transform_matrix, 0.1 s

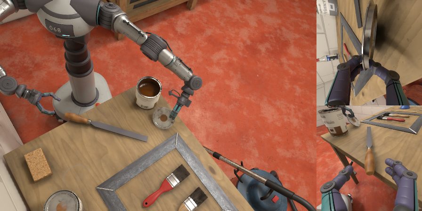R 406 57 884, 7 92 -38, 100 -7 1, 48, tips 0 -30 96, 8 29 97, -8 30 97. L 332 528 853, 77 -31 -56, -52 21 -83, 0, tips 0 1 95, 8 -7 97, -8 -6 97. Camera 803 373 1772, -48 8 -87, -14 98 17
right matrix: 0.016 0.997 0.070 0.406 0.380 -0.070 0.922 0.057 0.925 0.012 -0.380 0.884; gripper: 0.048; thumb: 0.000 -0.030 0.096; index: 0.008 0.029 0.097; middle: -0.008 0.030 0.097
left matrix: -0.376 -0.518 0.768 0.332 -0.927 0.214 -0.309 0.528 -0.005 -0.828 -0.560 0.853; gripper: 0.000; thumb: 0.000 0.001 0.095; index: 0.008 -0.007 0.097; middle: -0.008 -0.006 0.097

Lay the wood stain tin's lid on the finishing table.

right gripper: 0.049; middle: -0.008 0.029 0.096
left matrix: -0.377 -0.538 0.754 0.332 -0.926 0.224 -0.303 0.529 -0.007 -0.813 -0.583 0.838; thumb: 0.000 -0.027 0.066; index: 0.008 0.022 0.075; middle: -0.008 0.022 0.074
